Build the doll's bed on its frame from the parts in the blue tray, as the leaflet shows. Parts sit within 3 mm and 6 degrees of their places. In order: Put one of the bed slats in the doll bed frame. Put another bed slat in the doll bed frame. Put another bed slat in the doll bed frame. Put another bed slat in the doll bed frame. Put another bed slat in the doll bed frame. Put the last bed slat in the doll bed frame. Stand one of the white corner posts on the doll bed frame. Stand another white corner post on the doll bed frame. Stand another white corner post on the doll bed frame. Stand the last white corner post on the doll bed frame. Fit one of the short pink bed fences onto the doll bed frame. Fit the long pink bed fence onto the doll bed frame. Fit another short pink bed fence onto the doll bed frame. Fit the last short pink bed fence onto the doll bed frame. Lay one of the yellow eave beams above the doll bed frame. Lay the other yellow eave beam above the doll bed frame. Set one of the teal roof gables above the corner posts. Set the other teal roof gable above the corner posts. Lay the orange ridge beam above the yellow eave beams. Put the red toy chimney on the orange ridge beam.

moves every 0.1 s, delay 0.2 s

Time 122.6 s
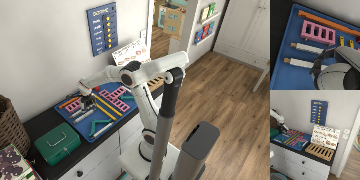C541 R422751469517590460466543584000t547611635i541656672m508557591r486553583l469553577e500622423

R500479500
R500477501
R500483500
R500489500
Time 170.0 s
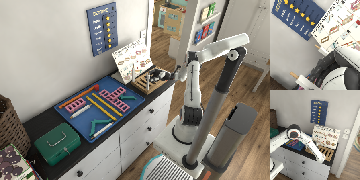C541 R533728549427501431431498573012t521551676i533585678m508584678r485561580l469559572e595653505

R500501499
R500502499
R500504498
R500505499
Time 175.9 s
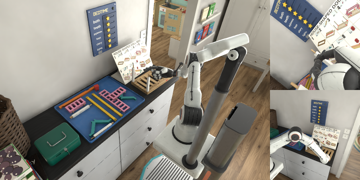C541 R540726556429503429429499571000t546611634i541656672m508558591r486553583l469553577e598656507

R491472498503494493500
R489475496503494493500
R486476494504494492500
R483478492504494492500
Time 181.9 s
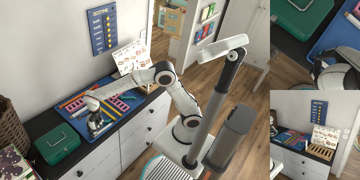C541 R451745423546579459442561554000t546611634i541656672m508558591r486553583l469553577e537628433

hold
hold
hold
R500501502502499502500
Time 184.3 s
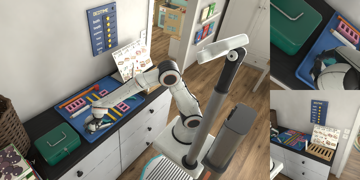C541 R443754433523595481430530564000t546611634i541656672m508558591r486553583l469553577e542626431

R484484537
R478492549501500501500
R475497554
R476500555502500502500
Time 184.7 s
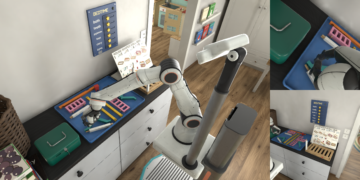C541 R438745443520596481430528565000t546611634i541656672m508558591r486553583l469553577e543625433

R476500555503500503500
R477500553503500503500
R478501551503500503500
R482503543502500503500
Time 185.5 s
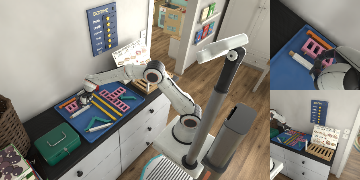C541 R419747484516598485429522566000t546611634i541656672m508558591r486553583l469553577e528637449

hold
hold
hold
R501499500
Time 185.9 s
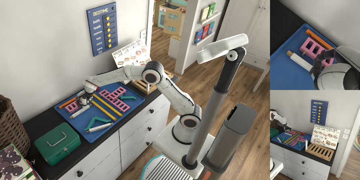C541 R418751486515598486428521567000t546611634i541656672m508558591r486553583l469553577e526639450

R501500500
R501504500
R500509500
R500510500
R501508500
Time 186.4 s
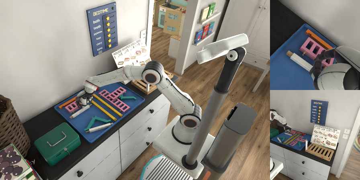C541 R418751486515598486428521567000t546611634i541656672m508558591r486553583l469553577e526639450

R502504500
hold
R501498500500500500500
hold
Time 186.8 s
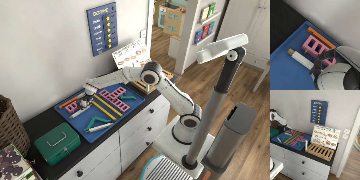C541 R417755485515598486428521567000t546611634i541656672m508558591r486553583l469553577e525641450

hold
R502499500
R502500500
R501501500
R501502500
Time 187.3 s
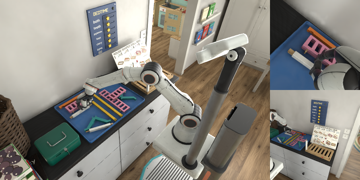C541 R418755485515598486428521567000t546611634i541656672m508558591r486553583l469553577e525641450

R501502500
R502501500
R502501500
hold
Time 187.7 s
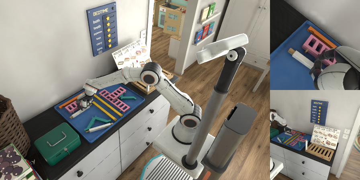C541 R417757485515598486428521567000t546611634i541656672m508558591r486553583l469553577e524641450

hold
hold
R505499497
R508499494
R509498493
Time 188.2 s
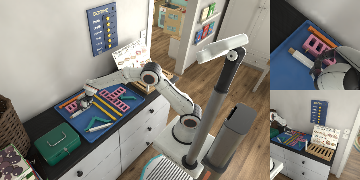C541 R418757485515598486428521567000t546611634i541656672m508558591r486553583l469553577e524641450

R509498493
R509499493
R509499493
hold
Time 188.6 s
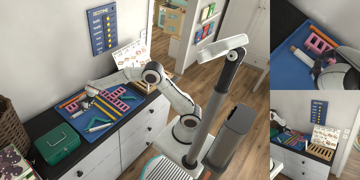C541 R421757483515598486428521567000t546611634i541656672m508558591r486553583l469553577e526639449

hold
R501499500
hold
hold
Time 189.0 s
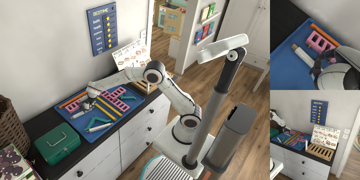C541 R423757481515598486428521567000t546611634i541656672m508558591r486553583l469553577e528637448

hold
R501489500
R500479501
R500472501
R500474501
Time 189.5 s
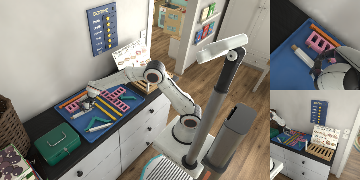C541 R422754481515598486428521567000t546611634i541656672m508558591r486553583l469553577e528637448

R501479501
R501484500
R501491500
R501496500
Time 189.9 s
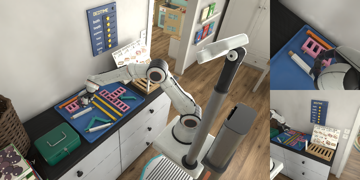C541 R422745481515598486428521567000t546611634i541656672m508558591r486553583l469553577e531634447

hold
hold
Rt500498503m500499501
Rt498479522i498498502m500497517r500500501
Rt491435543i495495504m499514557r500500502l501500501
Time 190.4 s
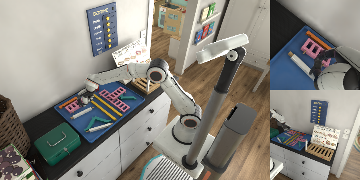C541 R422743481515598486428521567000t546611634i541656672m508558591r486553583l469553577e532634447

Rt484399538i494493504m500560579r500501504l501501504
Rt481404516i495494503m501589561r500503508
Rt484442498m502572524l501500503
Rt491473494m501535502l501500502
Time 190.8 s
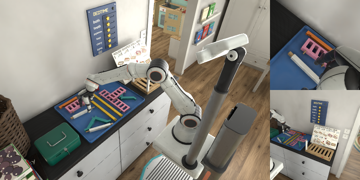C541 R422743481515598486428521567074t534527681i535651676m507594668r486554587l469554580e532634447

Rm500511499r500501502l501501502
Rt499495499m500504500r500501502
Rl500501502
hold
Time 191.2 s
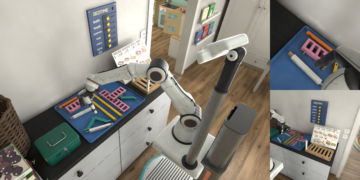C541 R422743481515598486428521567136t522485675i533647678m509648678r486557593l470555583e532634447

Rt500505501i501500500m500499500
R500502506502502501500t500511501i500494500m500493500
R496508516506505504500t500512501i500489500m500488500
R494514524508507506500t500513500i500490499m500488500
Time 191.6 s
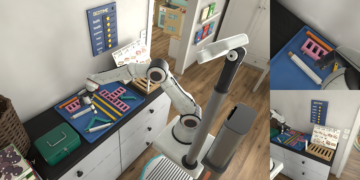C541 R422743481515598486429520567136t522488676i534645678m509648678r486557594l469555584e532634447

R492517528509508508500t499512500i500490499m500488500
R493516526508508508500t499513500i500488500m500488500
R496513519506506506500t500514500i500486500m500488500
R499507511504503504500t500513500i500487500m500488500
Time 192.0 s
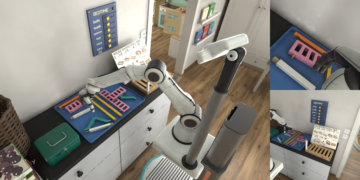C541 R418750492505600496435506576105t521505677i534630678m508632678r486557594l469555585e529636448

R500501504t500510500i500487500m500488500
R501499501t500509500i500488500m500488500
Rt500509500i500488500m501488500
Rt500509500i500488500m501488500
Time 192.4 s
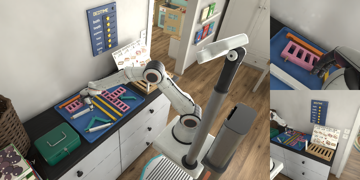C541 R416753497501600500438500578073t521520677i534612678m508616678r486557594l469555585e527638449

Rt500509500i500489500m500488500
Rt500509500i500489500m500488500
Rt500510500i500491500m500488500
Rt500510500i500496500m500495500
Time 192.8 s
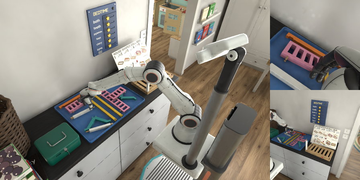C541 R416753497501600500438500578045t521532677i534597678m509600678r486557594l469555585e527638449

Rt500504500i500497500m500496500
Rt500504500
R501500500t500503499m500497499r500500499
R502506500500501501500t500501500m500499500r499500500
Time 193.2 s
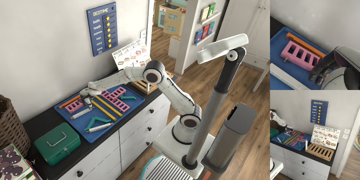C541 R416753497501600500438500578028t521541677i534590678m509591678r486557594l469555585e527638449

R502514500t500503500i500498500m500498500r500500499
R502517500t501507498i499496499m500496499r500500496l501501497
R502514500t500501500i500501500m500501500r501500500l501500500
R502508500r500500501
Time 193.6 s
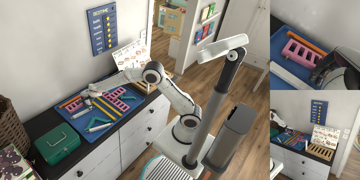C541 R417757497500600500439500579022t521545676i534588678m509588678r486557593l469555584e526639449

Rt499496501m500502501r500500502
hold
hold
Rt500502500i500498500m500497500
Rt500505500i500496500m500495500
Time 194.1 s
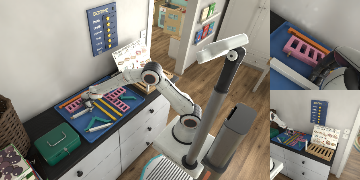C541 R417760497500600500439500579024t521544676i534589678m509589678r486557594l470555584e525640450

Ri500495500m500494500
Rt500504500i500495500m500494500
Rt500499500i500495500m500499499
Rt500501500i500499500m500498499
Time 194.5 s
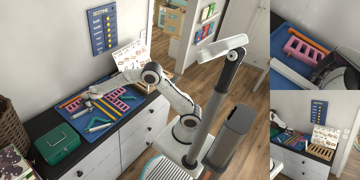C541 R417760497500600500439500579016t521547677i534585678m509584679r486557594l470555584e525640450

Rt501512496i499496498m499494497r500500499l500500499
Rt502524492i498492496m499489495r500500496l500500496
Rt503532488i497486495m499485493l501500496
Rt503530489r500500496l501501496
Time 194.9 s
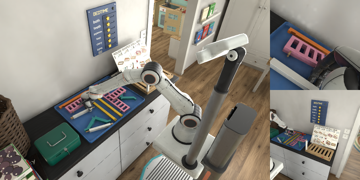C541 R417760497500600500439500579014t522548676i533583678m509583678r486557593l470555584e525640450

Rr500500496l501501496
Rr500500496
Rr500501496l500501497
R501498500r499501496l500501497
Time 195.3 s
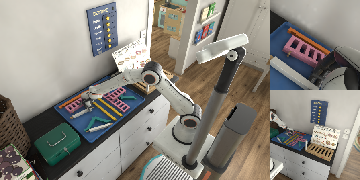C541 R417760497500600500439500579012t522549676i533583678m509582678r486557587l470556578e525640450

R501492500
R501484500r499501497l500501497
R502479500
R502478500t502529489r500502498l500501498
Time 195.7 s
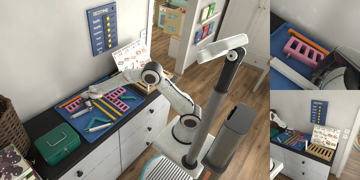C541 R417758497500600501439500579012t522550676i533583678m509582678r486558583l470557575e525640449

R501480500
R501485500
R502492500r500502499l500501500
hold
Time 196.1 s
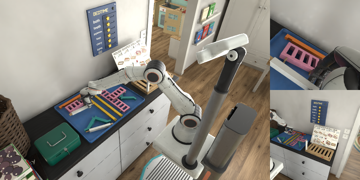C541 R417750497500600501439499579012t521550676i533583678m509582678r486559580l469559572e528637449

hold
R501499501
hold
R501495500
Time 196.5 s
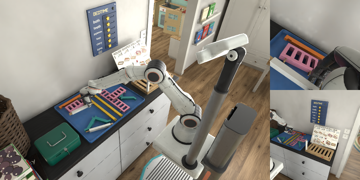C541 R417749497500600500439500579012t521550676i533583678m509582678r486561580l469560572e529636448

R501491500
R501489500
R501491500
R501494500
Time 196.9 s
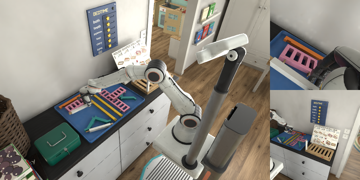C541 R417747497500600500439500579012t521550676i533583678m509582678r486561580l469560572e529636448

hold
hold
hold
B500492500
B500477500
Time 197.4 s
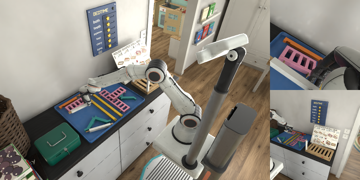C541 R417745497500600500439500579012t521550676i533583678m509582678r486561580l469560572e530635448

B500462500
B500453500
B501452500
B501458500
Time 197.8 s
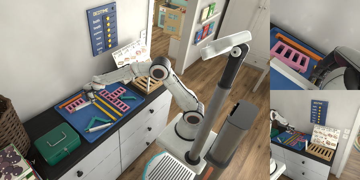C541 R424745506500600501439500579012t521550676i533583678m509582678r486561580l469560572e536635455

B500472500
B500488500
hold
hold
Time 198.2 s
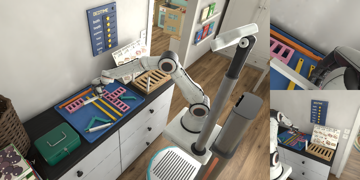C541 R435745518500600500439500579012t521550676i533583678m509582678r486561580l469560572e548635468

hold
hold
R508496504496504500500t501529489i498485494m499486494
R514493508491509500500
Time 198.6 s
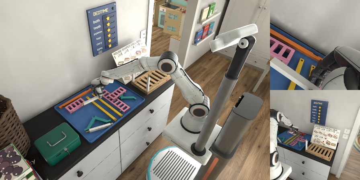C541 R434745517500600500439500579012t521550676i533583678m509582678r486561580l469560572e548635469

R521488512485514501500
R526486512481516501500
R531484512478518502500
R532484512477518502500
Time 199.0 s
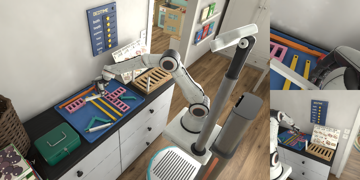C541 R441742520498599485452513587012t521549676i533582677m509583678r486561580l469560572e551634471

R534485513477518503500
R535487513477518503500
R535488513477518503500
R534490513476518502500
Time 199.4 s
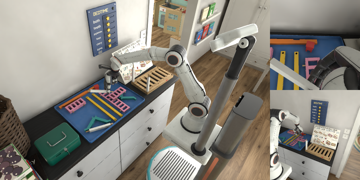C541 R453736523485588455475541588012t521549676i533582677m509583678r486561580l469560572e559630476

R535491513475518502500
R534492513475517502500
R531492513476516502500
R530491513475515503500
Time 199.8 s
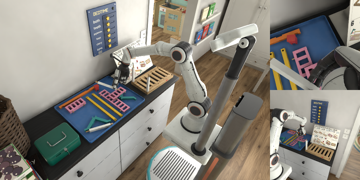C541 R466731528466567434495569573012t521549676i533582677m509583678r486561580l469560572e567627482

R528490514474514503500
R527488516474514503500
R526486518473513504500
R526484520473512505500
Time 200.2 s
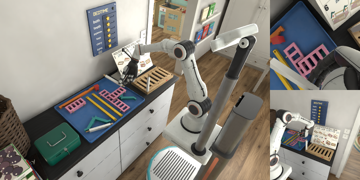C541 R477725533447539425506590542012t521549676i533582677m509583678r486561580l469560572e572628490

R527483524473512506500
R527481528473512507500t503529489i498487495
R529481532472511507500
R530481536472511507500
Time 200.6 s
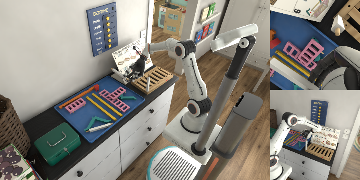C541 R487716543430505429503600504012t521549676i533582677m509583678r486561580l469560572e577633501

R533482540472511506500
R535484543473511506500
R537488546473512505500
R537491545474511504500
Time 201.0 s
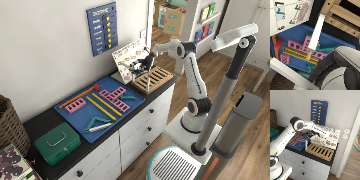C541 R499706560420474447493593464012t521550676i534582678m509583678r486561580l469560572e583641513

R538495544475511502500
R539498545475512501500
R540501544475513499500
R541504543475514498500
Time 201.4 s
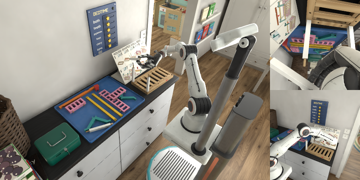C541 R515702582413457475482574435012t521550676i534582678m509583678r486561580l469560572e591652525

R541505540475514497500
R541506538474515496500
R540505537475516495500
R539505536476517495500
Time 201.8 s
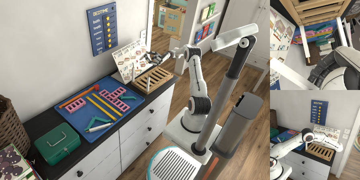C541 R532703603409459509470547417012t521550676i534582677m509583678r486561580l469560572e601660531

R538503535477518494500
R537502534477519494500
R536500532478519493500
R533501528479518492500
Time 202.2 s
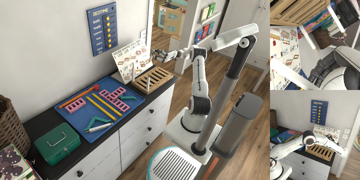C541 R548706621413476543452520415012t521550676i534582677m509583678r486561580l469560572e610661531

R527508521484515493500
R518519512490510495500
R509522505494506497500
R502518500
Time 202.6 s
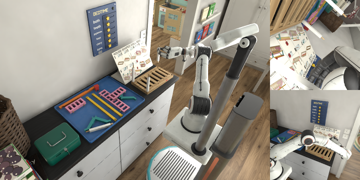C541 R562711634424499565435504424012t521550676i534582677m509583678r486561580l469560572e616656528

R500510498
hold
hold
Rt504529489i497486495
